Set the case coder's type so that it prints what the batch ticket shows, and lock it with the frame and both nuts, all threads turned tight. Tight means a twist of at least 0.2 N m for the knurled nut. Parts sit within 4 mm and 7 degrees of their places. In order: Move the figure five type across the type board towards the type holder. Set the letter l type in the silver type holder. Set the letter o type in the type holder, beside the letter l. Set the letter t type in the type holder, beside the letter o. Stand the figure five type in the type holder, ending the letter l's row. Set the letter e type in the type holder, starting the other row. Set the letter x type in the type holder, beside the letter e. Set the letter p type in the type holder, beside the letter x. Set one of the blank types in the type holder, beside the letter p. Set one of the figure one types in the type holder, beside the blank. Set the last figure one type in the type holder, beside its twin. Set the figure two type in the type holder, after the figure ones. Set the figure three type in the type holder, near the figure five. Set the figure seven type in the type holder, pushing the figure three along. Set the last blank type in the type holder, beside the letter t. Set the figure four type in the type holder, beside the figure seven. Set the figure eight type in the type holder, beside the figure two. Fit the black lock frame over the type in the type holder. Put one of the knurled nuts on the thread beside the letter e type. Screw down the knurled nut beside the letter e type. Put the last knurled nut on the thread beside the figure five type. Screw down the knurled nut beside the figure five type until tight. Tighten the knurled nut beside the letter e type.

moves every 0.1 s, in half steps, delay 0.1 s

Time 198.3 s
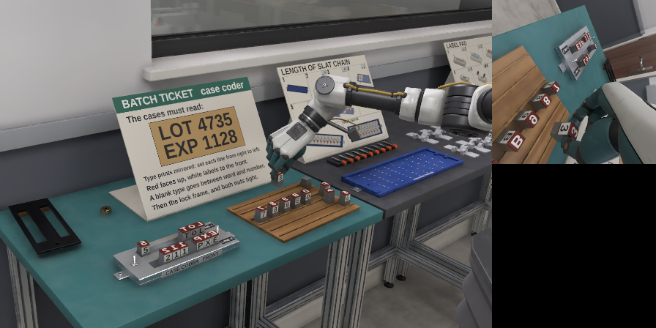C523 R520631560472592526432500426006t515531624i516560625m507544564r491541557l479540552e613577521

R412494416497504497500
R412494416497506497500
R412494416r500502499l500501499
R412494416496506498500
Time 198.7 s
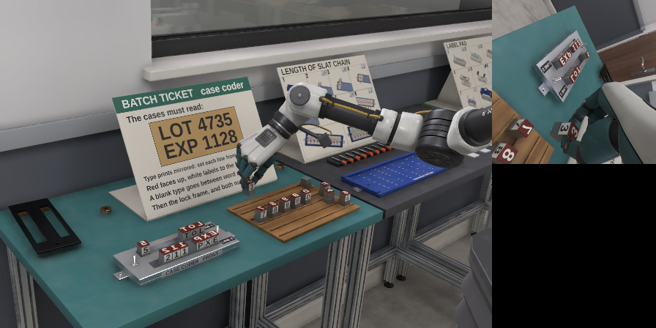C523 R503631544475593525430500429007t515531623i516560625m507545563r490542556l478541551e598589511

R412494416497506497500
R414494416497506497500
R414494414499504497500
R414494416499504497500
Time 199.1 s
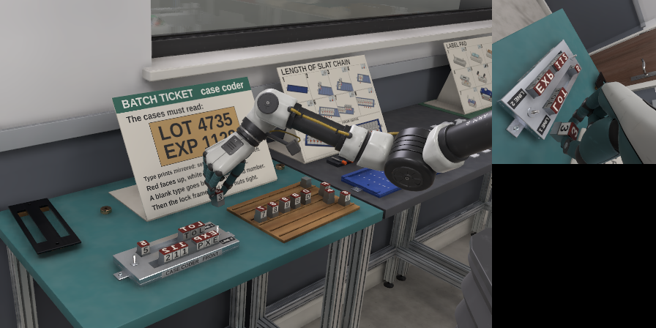C523 R485631528478595524428500431007t515531623i516560625m507545563r490543556l478542550e581593497

R414494416496504498500
R416498420496506498500
R422506422499506497500
R439522438499504497500
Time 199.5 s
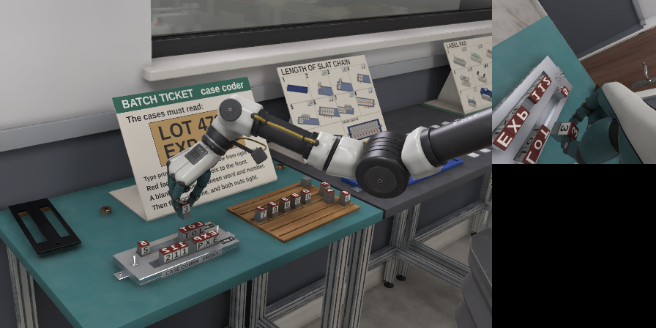C523 R468631512480595522425500434007t515531623i516560625m507545563r490543556l478542550e564589483

R456536454
R480544476
R493540491
R503524499
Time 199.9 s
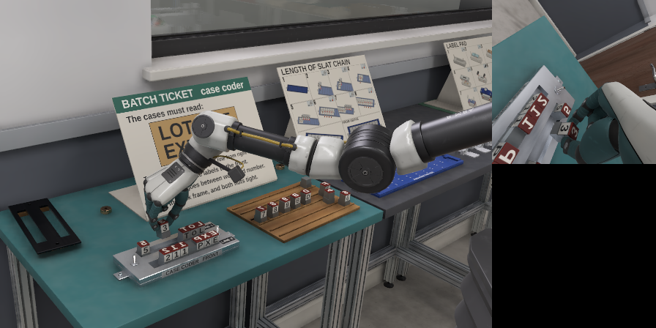C523 R462640506481596522425500434007t515531623i516560625m507545563r490543556l478542550e557584477

hold
hold
R503496497
hold
hold
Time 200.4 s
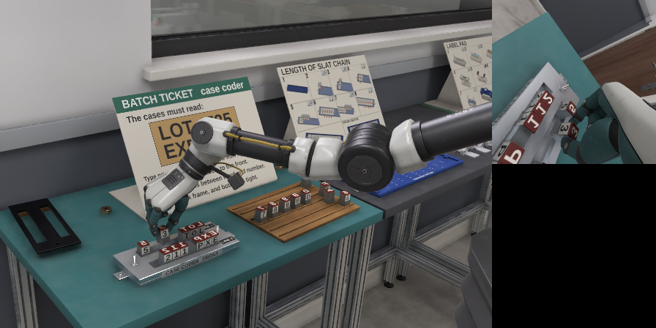C523 R462641507481596522425500434007t515531623i516560625m507545563r490543556l478542550e557583477

R503498497500502500500
R503502497
R503506497500502500500
R503508497500502500500
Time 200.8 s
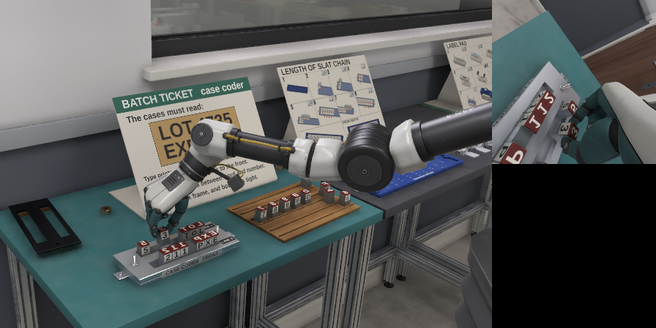C523 R462642507481596522424500435007t515531623i516560625m507545563r490543556l478542550e557583477

R502506496502502501500
R501504498504502502500
R501502498508502506500
R506502496512500512500
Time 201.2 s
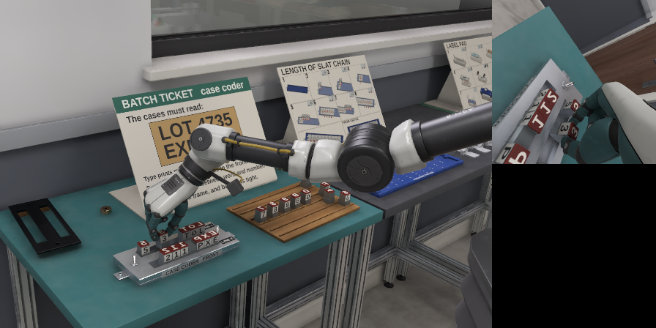C523 R462644507481595525423501436007t515531623i516560625m507545563r490543556l478542550e557584476

R510504491514500512500
R510504491512500512500
R506504492508500508500
R504504495
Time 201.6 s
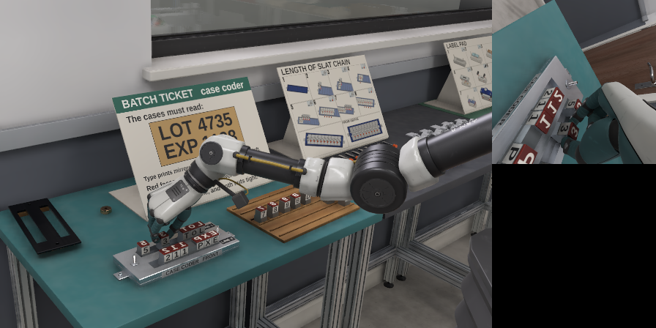C523 R463646506474591532423500436007t515531623i516560625m507545563r490543556l478542550e564593474

R502502496
hold
hold
hold
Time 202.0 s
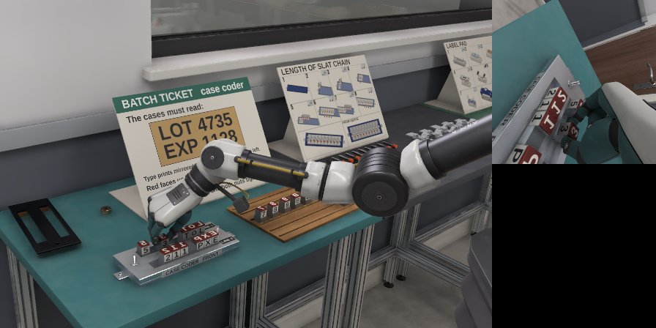C523 R462646506473591532423500436007t515531623i516560625m507545563r490543556l478542550e564594474

R503496497t501511497i502489497
Rt500502500i500498500
Rt500498500i500502500
Rt500497500i500503500
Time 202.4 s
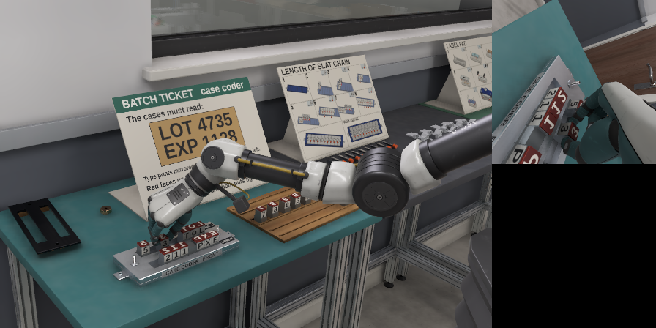C523 R463646506473591532423500436009t514530624i515562626m507545563r490543556l478542550e564594474

hold
hold
Ri500502500m500499503r500498502l500499502
Rm500498504r500499504l500499503
R503486499m500497505r500497504l501498506
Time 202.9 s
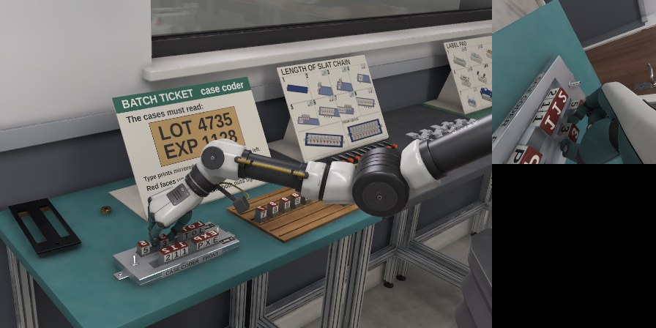C523 R463646506473591532423500436012t514528624i516565625m507544565r490542557l478541551e564594474

R504464500500502500500t501499501i500501500m500500506r500499506l501499503
R513448505499508497500m500501505l500500502
R531448519493524495500r500500504l500500502
R547460533486538492500m500500502
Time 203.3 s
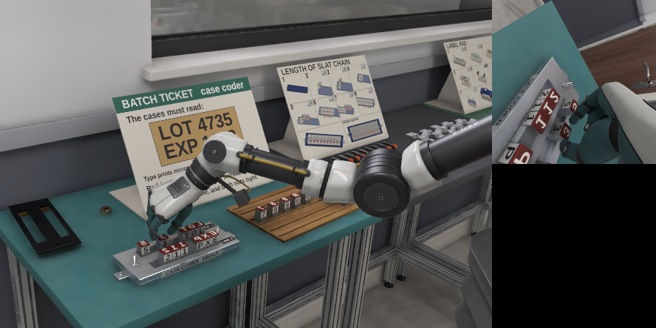C523 R464640507475591532421500439013t515527625i516567626m507543571r490540563l478540556e566596475

R556476543482548490500m499500502r500500502
R561484547480550490500l500500502
R561490547480552492500r500500501
R561490547479552493500i499500500m500500501
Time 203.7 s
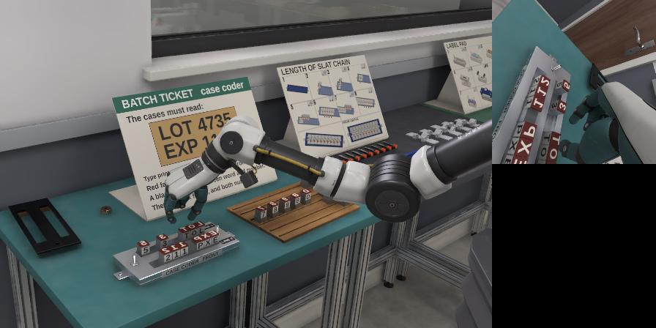C523 R475636515490596527406500466013t515527625i516567626m506543573r490540566l478540558e574600481

R561492545478552495500l501499501
R563492546479550498500
R564492548478550500500
R564492548478552502500
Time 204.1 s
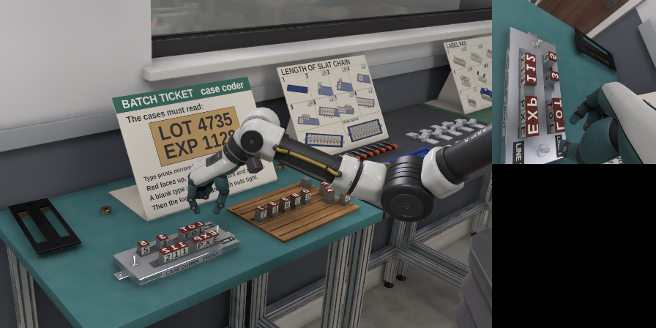C523 R487635524500599514400500500014t515527625i515567626m506543574r490540566l479539560e584602489

R565492547480552502500
R565492547479552504500
R565492547480550507500
R567492547481550509500
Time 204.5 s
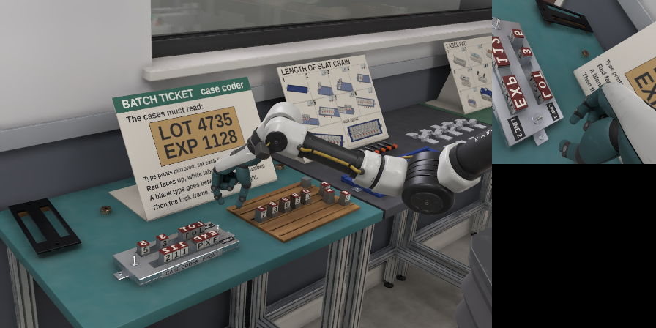C523 R499635534500600500406500534014t515527625i515567626m506543574r490540566l479539560e598601499

R566494545481550509500
R562496543483548510500
R554502538485544511500
R544510529489536511500
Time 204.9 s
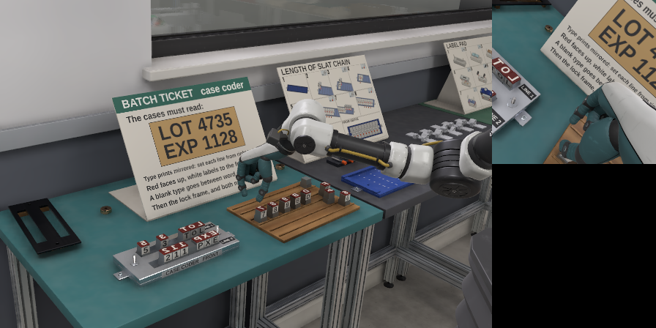C523 R511634542491599489422500563014t515527625i515567626m506543574r490540566l479539560e613596508

R529522519492524508500
R516528509496514505500
R506520500
hold
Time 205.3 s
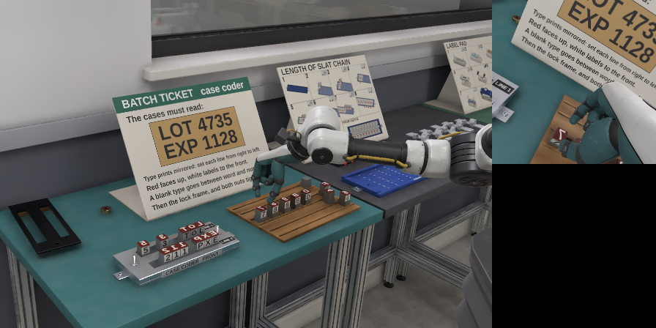C523 R516639546484598486433500574014t515527625i515567626m506543574r490540566l479539560e619596510

R501498498
hold
hold
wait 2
R497498501
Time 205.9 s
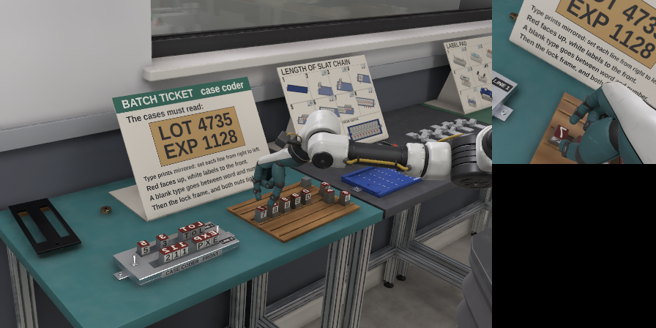C523 R517639546484598486433500574014t515527625i515567626m506543574r490540566l479539560e619596509

hold
hold
hold
R500506496
R496516494
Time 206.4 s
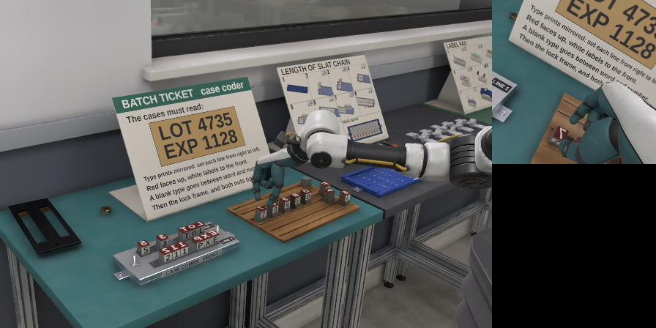C523 R516640546484598486433500574014t515527625i515567626m506543574r490540566l479539560e618596509

R495522491
R495520491
R498516495501500498500
R497512497
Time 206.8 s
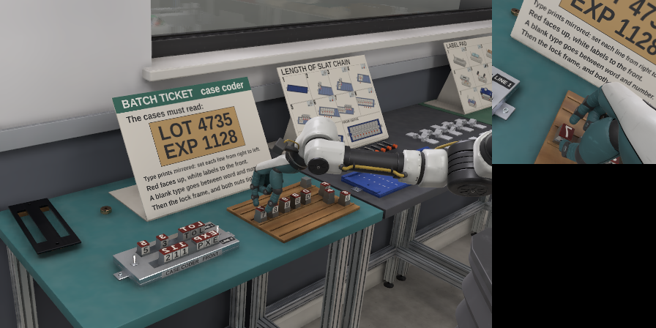C523 R515644545484598486433500574014t515527625i515567626m506543574r490540566l479539560e616599506

R499508497
hold
hold
hold
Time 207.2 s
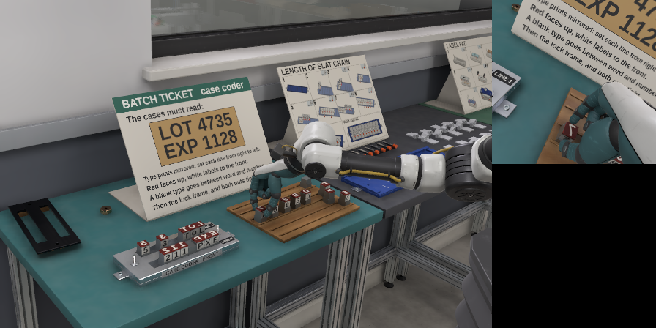C523 R515646545485598486433500574014t515527625i515567626m506543574r490540566l479539560e615600505

Rt500506500i501494500
hold
Rt500506500i501494500
Rt500501500i500498500
Rt501508497i501491497m500500499r500500499l500500499
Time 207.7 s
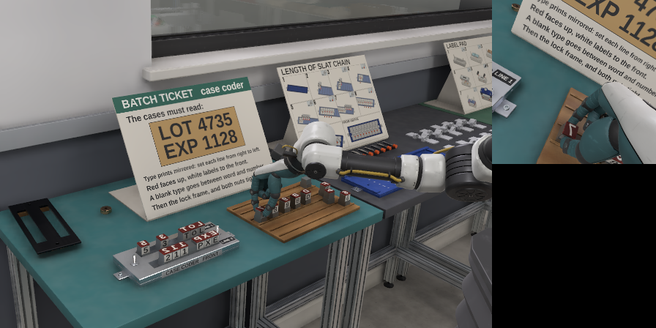C523 R515646545485598486433500574007t515531625i516562626m506543574r490540566l479539560e615600505

Rt501516494i502484494m500500497r500500497l500500497
Rt502521492i503480492l501500497
Rm500500497r500500497
R500484496t502520493m500500497r500500497l501501497
R502460496m500500497
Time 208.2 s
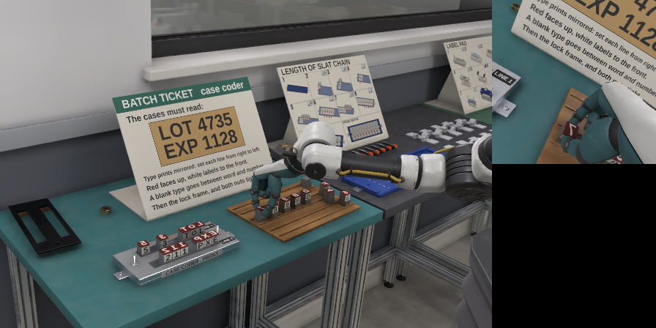C523 R515646545485598486433500574005t515533624i515561625m506543571r490540562l479539556e615600505

R490438492498500499500m500500497r500500497l500500498
R472424480m500500497r500500497l500500498
R444434462496502498500
R419456445495502496500m500500497r500501498l500501498
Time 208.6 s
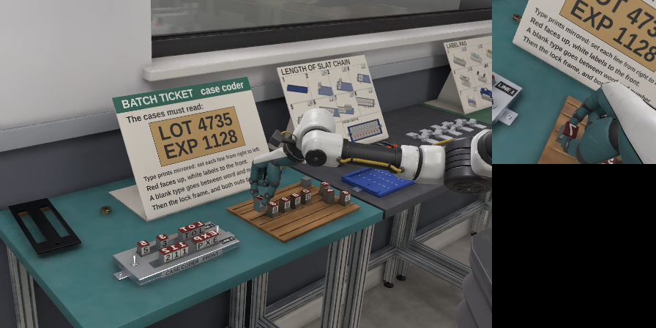C523 R512635543485598485433501574005t515533624i515561625m506544567r491540559l479540553e610598506

R403480431494502493500
R396488427494500493500
R396492427494502493500m500501498r499501499l500501499
R399494430494502493500
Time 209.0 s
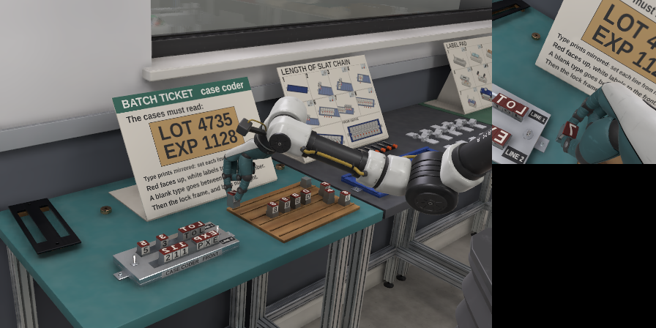C523 R493631530489598481434507575005t515533624i515561625m506544565r491541557l479541552e585602489

R402496429495502496500
R404500430495500496500r500501499
R419512440497502497500
R436528452497502497500
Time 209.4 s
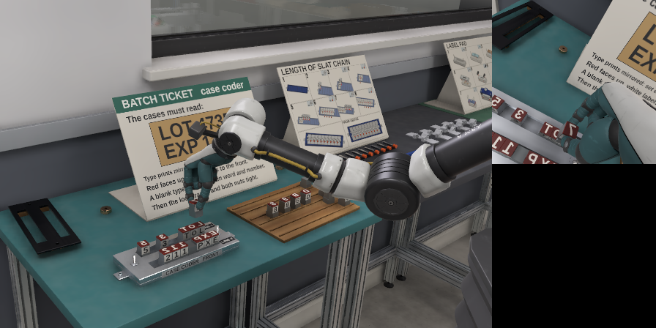C523 R474631517493597477435513575006t515533624i515561625m506545563r490542556l478541551e564594475

R461542469
R484546487
R499536497
hold
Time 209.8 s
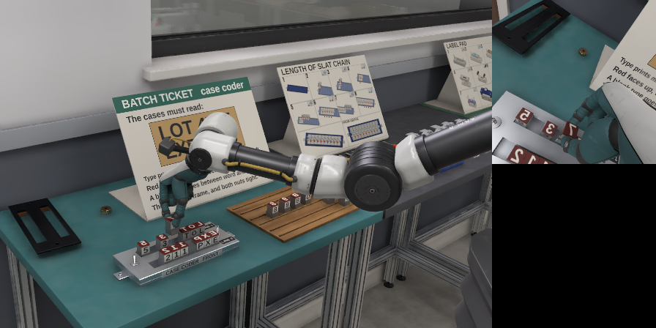C523 R466640512494597476435514575006t515533624i515561625m506545563r490542556l478541551e559590471

R503502497
hold
hold
hold
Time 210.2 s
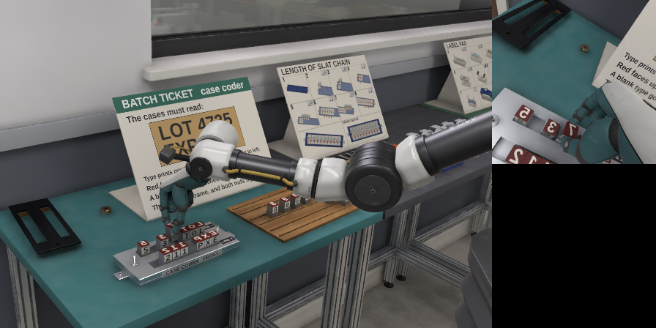C523 R467642512493597476436514575006t515533624i515561625m506545563r490542556l478541551e559590471

hold
R503494499
R504494500
hold
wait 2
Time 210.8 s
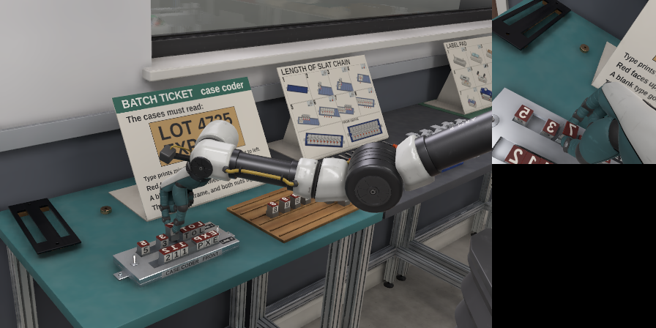C523 R467641512493597476436514575006t515533624i515561625m506545563r490542556l478541551e560590471

hold
R502500496
R502504494
R502508494500502500500
R502508496
R501504498504502502500
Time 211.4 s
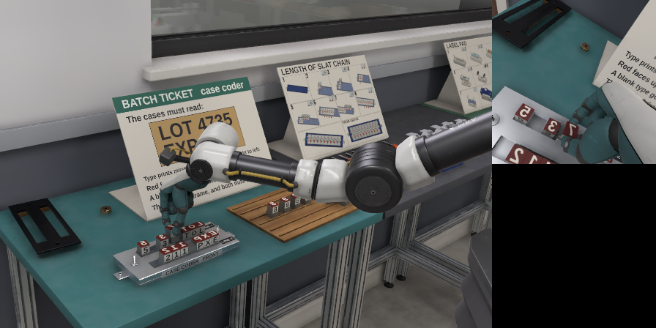C523 R467643512493597476436514576006t515533624i515561625m506545563r490542556l478541551e559590471

R501500498507500505500
R503500493512500512500
R506504490516500513500
R507506488512500512500
